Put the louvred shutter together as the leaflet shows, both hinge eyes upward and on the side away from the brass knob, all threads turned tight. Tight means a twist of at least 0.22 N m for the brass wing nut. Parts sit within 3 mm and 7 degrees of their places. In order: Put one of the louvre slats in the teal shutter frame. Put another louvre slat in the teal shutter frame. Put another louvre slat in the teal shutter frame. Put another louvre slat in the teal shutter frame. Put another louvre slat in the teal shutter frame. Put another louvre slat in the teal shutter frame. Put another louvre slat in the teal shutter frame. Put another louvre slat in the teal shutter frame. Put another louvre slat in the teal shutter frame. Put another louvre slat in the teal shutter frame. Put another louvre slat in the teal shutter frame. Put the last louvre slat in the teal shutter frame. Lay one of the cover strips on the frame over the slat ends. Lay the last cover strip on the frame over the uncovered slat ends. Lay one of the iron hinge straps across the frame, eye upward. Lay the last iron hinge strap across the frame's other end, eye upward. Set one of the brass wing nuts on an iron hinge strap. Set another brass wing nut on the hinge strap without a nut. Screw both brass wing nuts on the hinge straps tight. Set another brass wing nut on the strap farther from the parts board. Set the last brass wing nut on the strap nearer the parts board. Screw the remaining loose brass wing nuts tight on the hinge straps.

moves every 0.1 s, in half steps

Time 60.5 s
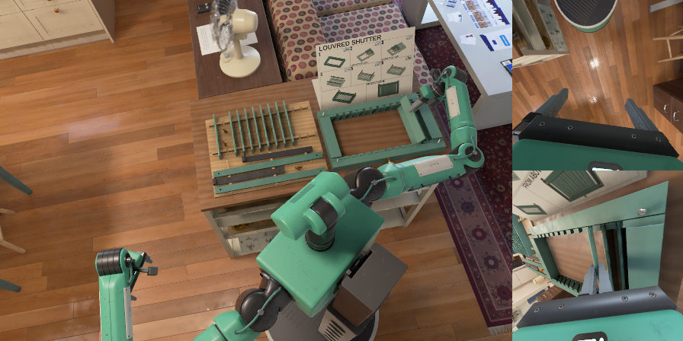C562 R630861501444582490581557515006e649815414 L379812317500600500470500405110e394784229

hold
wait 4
R495504498
R490508495499500498500
R490510495
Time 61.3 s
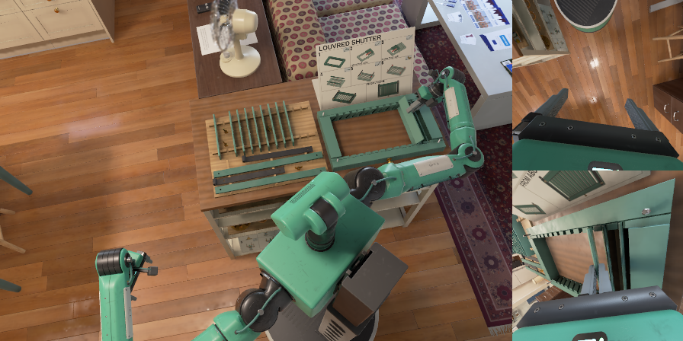C562 R629862500445583490581556515006e649815414 L379812317500600500470500405110e394784229

R492510496
R492510496
R492512495
R487520494
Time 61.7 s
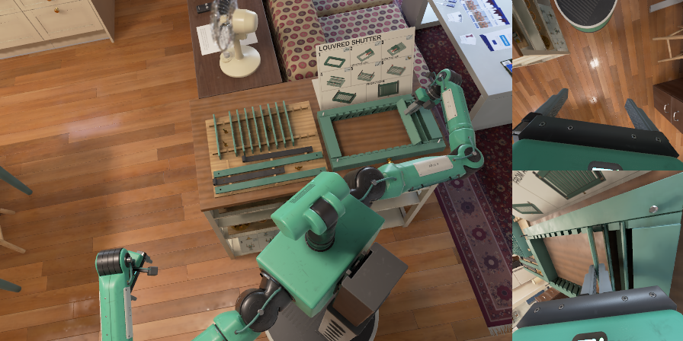C562 R627865500445583490581556514006e649816413 L379812317500600500470500405110e394784229

R481526494e496518495
R479526495
R483522496
R490512497
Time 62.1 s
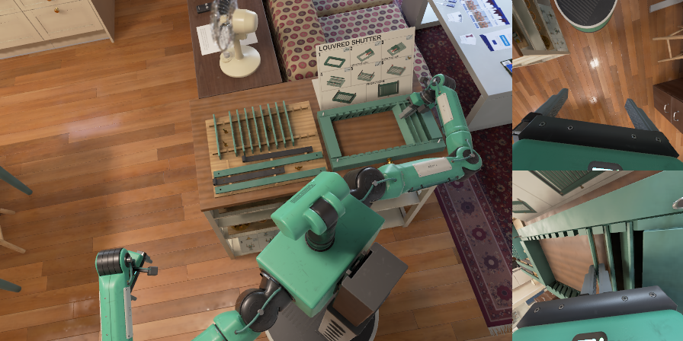C562 R623871499445583490581556514006e648819412 L379812317500600500470500405110e394784229

hold
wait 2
R501498497500500500510
R501498497500500500506
hold
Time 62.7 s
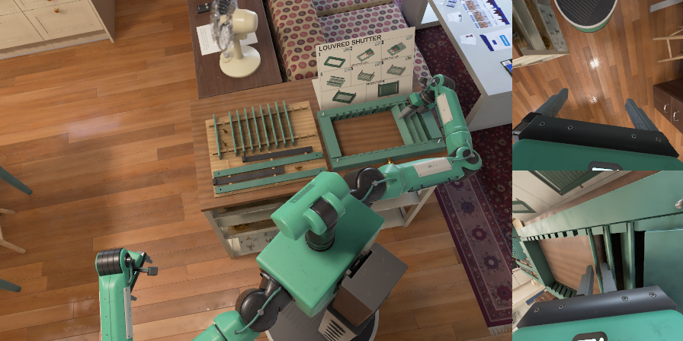C562 R623871499445583490582556514015e648819412 L379812317500600500470500405110e394784229

R499498498
R506490498
R517474500
R523456504502500499512
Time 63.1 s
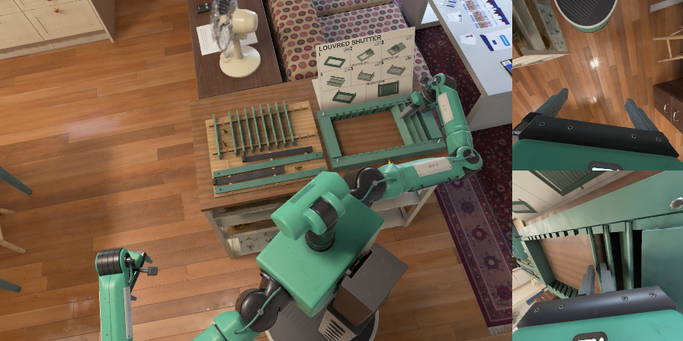C562 R624869499445583490582556514012e648818412 L379812317500600500470500405110e394784229

R521446505501500497500e503484507
R495452504500500496500
R453468505501500491500
R415482506501500487500e500492506
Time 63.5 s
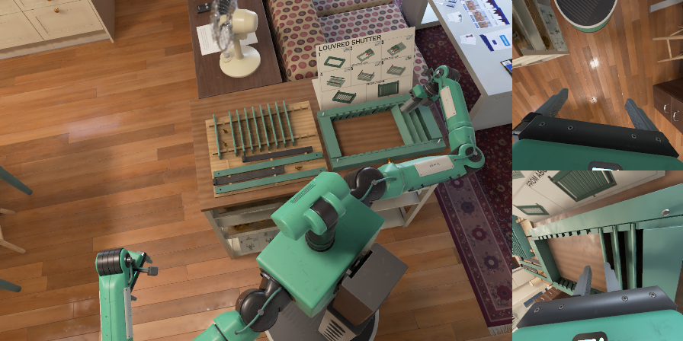C562 R622860501448585490583553515024e649815413 L379812317500600500470500405110e394784229

R389490505503500484500e497494514
R378494505503500484500e494492524
R376494506503500484500e490484536
R376496506503500484500e486478548
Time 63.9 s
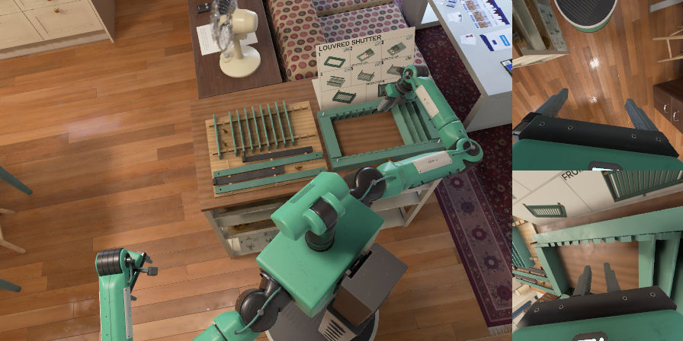C562 R597859503459591492589542516024e648812418 L379812317500600500470500405110e394784229

R374494506503500486500e479474559
R376494506503500486500e472474568
R376492506503500484500e465466577
R376494506503500484500
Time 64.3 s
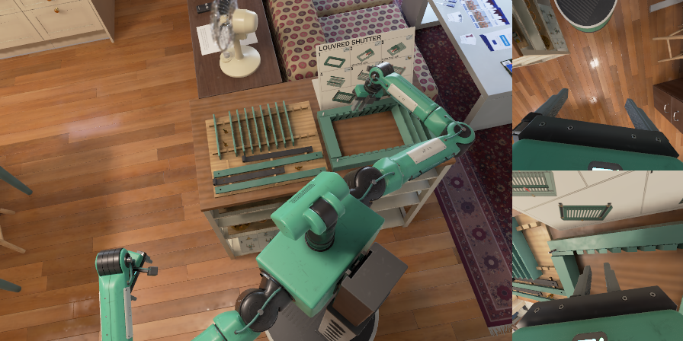C562 R571858505470595494594531516024e642806433 L379812317500600500470500405110e394784229

R374494506504500483500
R374494506504500483500
R376494506503500484500
R376494506503500486500
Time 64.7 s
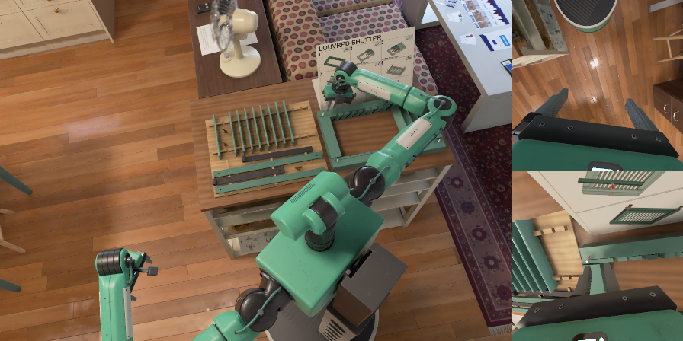C562 R543857507482598496597519517024e628795453 L379812317500600500470500405110e394784229

R377494508503500486500
R379492507503500484500e381444583
R376492506504500483500e372444576
R383492507505500485500
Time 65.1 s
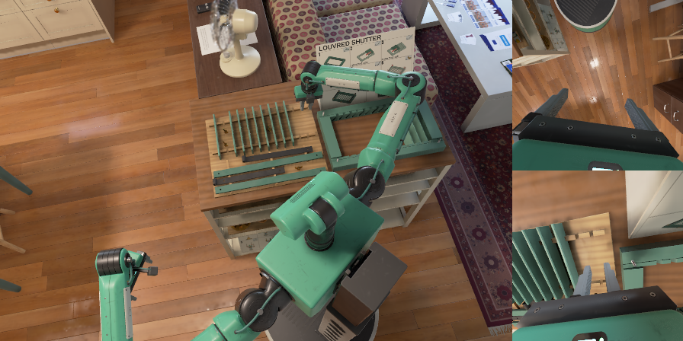C562 R516856509493600498598507517024e603783471 L379812317500600500470500405110e394784229

R397502504503500486500
R422508503503500490500
R456516502
R483514500502500499500
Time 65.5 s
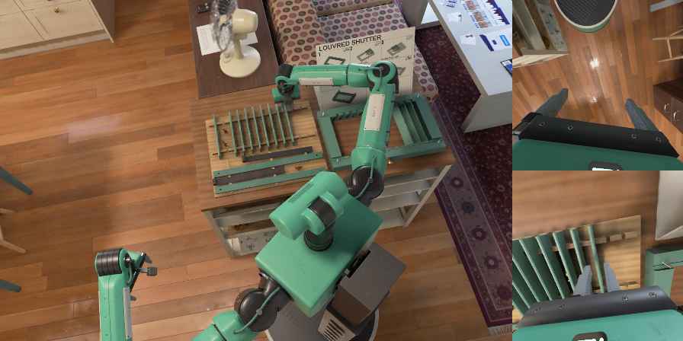C562 R499858509501600500598499518024e584779478 L379812317500600500470500405110e394784229

R497506499
R500498500500500500500
hold
hold
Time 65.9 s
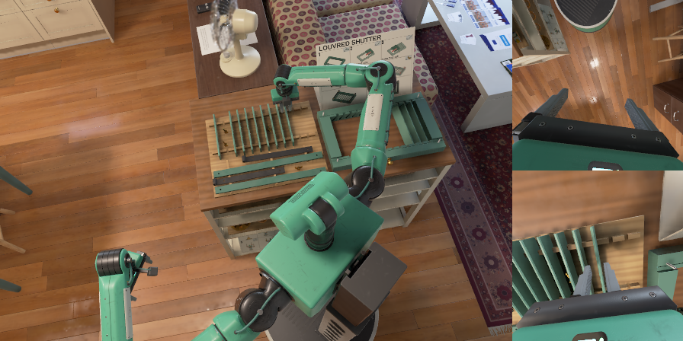C562 R498859509501600500598499518024e582779478 L379812317500600500470500405110e394784229

hold
hold
hold
R504512499
R504526499501500502500
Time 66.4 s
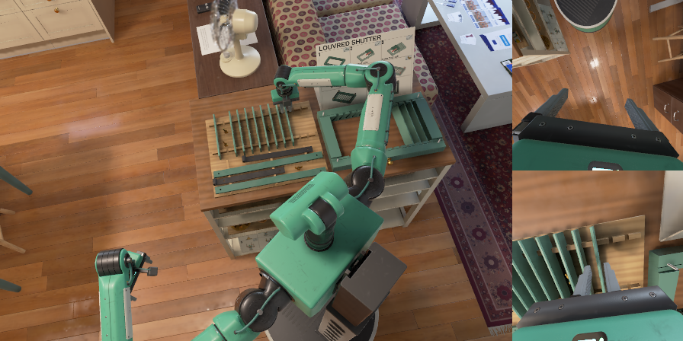C562 R498861509501600500598499518024e582779478 L379812317500600500470500405110e394784229

R504536500499502503500
R504538500
R502534499
R501524497
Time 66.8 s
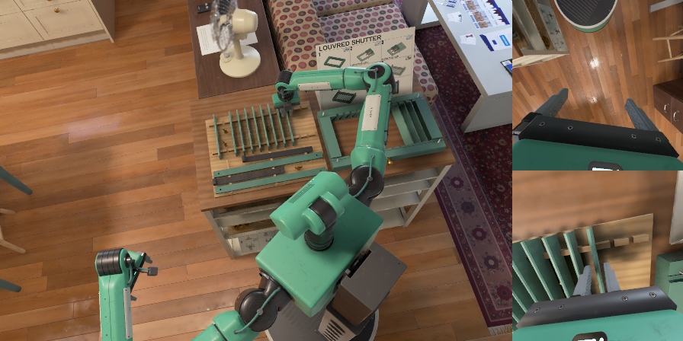C562 R499869510500600499599500517024e582782479 L379812317500600500470500405110e394784229

R501510497
hold
R502498499
R502498499500500500476
hold
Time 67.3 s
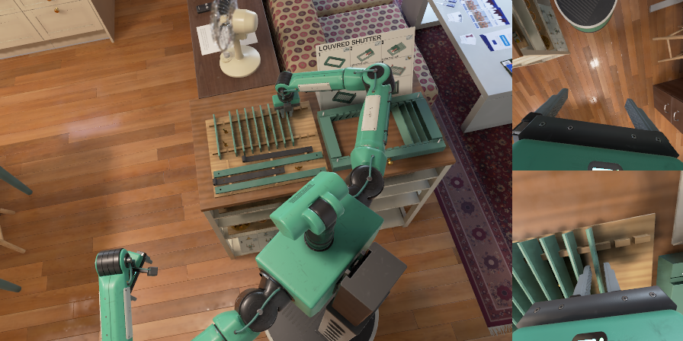C562 R499870510500600499599500517019e581783479 L379812317500600500470500405110e394784229

hold
hold
hold
hold
R502480499
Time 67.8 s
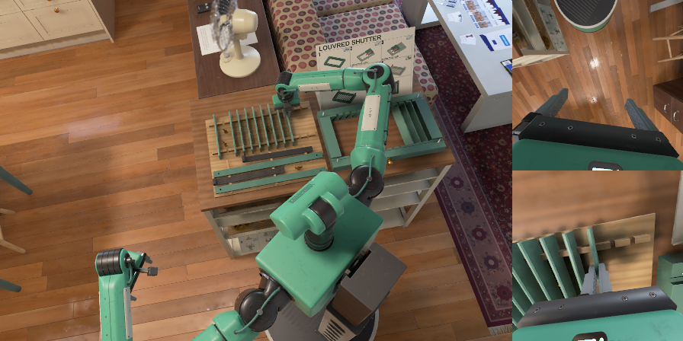C562 R499870510500600499599500517006e581783479 L379812317500600500470500405110e394784229

R501458497
R504432488e519478493
R513416478501500502500e528474489
R535420474500500504500
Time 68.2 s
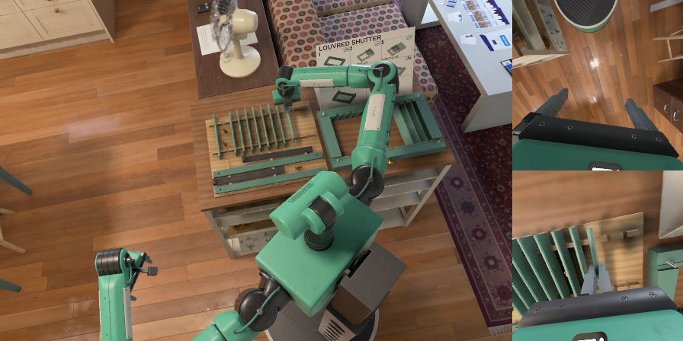C562 R500857508499600500599501517006e586779477 L379812317500600500470500405110e394784229

R562442477498500507500
R588470484498500511500
R610490491497498514500
R621502493495500515500
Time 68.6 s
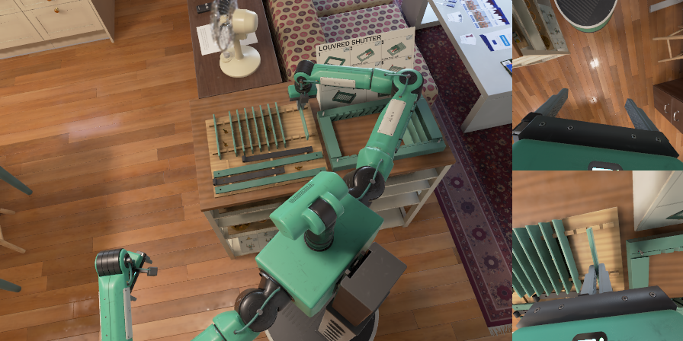C562 R517850504492600499598508517006e607784469 L379812317500600500470500405110e394784229

R619502494496500517500
R619504492497500516500
R619504492497500516500e587562414
R619504494497500516500e576562412
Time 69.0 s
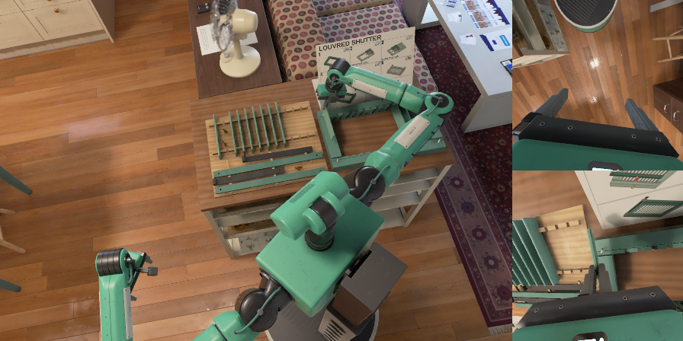C562 R543850503480598496596520517006e630796451 L379812317500600500470500405110e394784229

R618504496497500516500e563562412
R620504496497500516500
R619504494497500516500
R619504494497500516500e534540425
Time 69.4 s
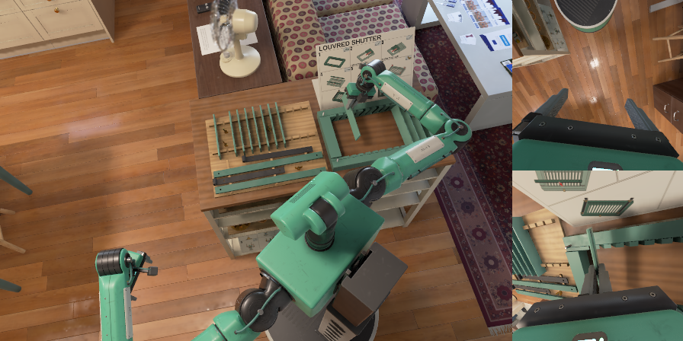C562 R568852502468595495593532516006e642808431 L379812317500600500470500405110e394784229

R619502494497500516500e526538433
R618502494497500516500e519532442
R618504494497500514500e514524452
R620504496497500514500e511518460
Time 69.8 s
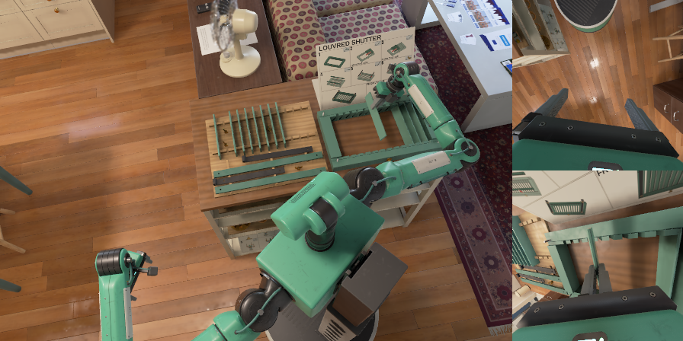C562 R591852501458591493589542515006e647816418 L379812317500600500470500405110e394784229

R620504496497500516500e508514469
R613504494497500516500
R602508494499500513500e510480488
R576520493498500511500e508480493
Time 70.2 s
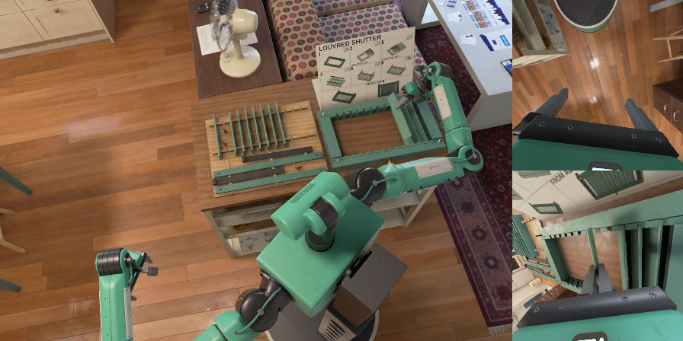C562 R618854500447584491583554514006e649816412 L379812317500600500470500405110e394784229

R547530493498500507500
R515532494500500504500
R497526497
R493512498
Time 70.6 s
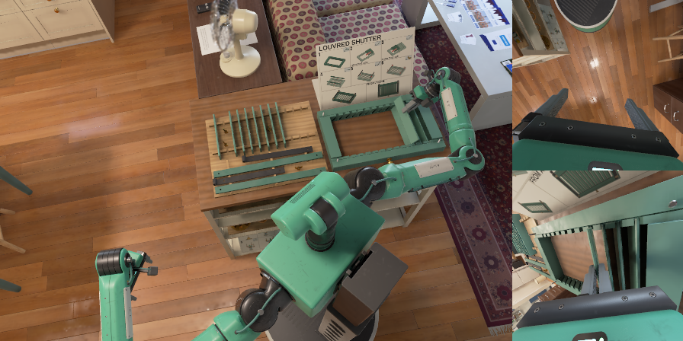C562 R623860499443582490581558514006e649816412 L379812317500600500470500405110e394784229

R497502497
hold
hold
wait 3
R497502497499500498500
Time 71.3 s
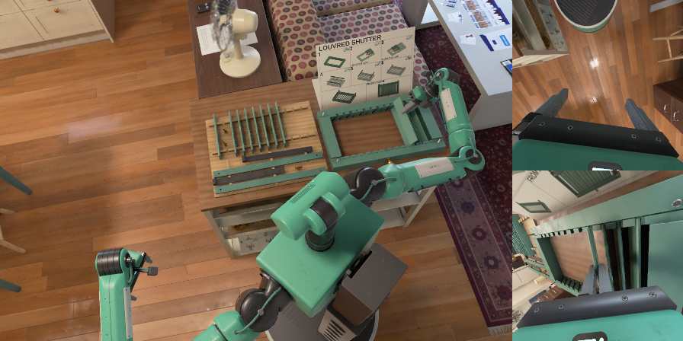C562 R623861499444582490581557514006e649816412 L379812317500600500470500405110e394784229

R492506496
R490508497501500497500
R491510499
R492510496
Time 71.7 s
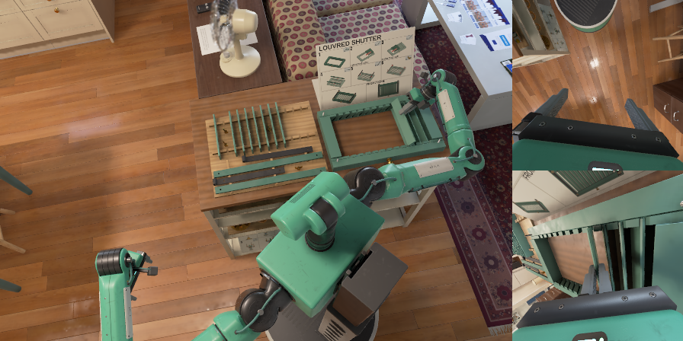C562 R621863499445583490582556514006e649816411 L379812317500600500470500405110e394784229

R492512496
R487518494
R481526494e497514499
R481528494e496516500
